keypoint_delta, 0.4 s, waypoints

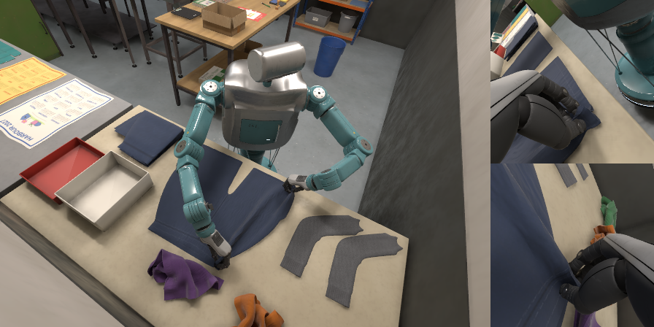R -37 867 230, -14 94 -32, 85 -5 -52, 2, tips 17 43 121, 24 59 124, 4 60 124. L 276 870 536, 0 100 0, 86 0 -51, 0, tips 19 -43 121, 24 -57 124, 4 -56 123. Base. Camera 1684, 6 79 61, 100 -7 0

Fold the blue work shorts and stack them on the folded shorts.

R495506501502500500494501505t503529484i496477490m500487495 L497504502501499500501499500t502470483i496524489m501510496 B500500500
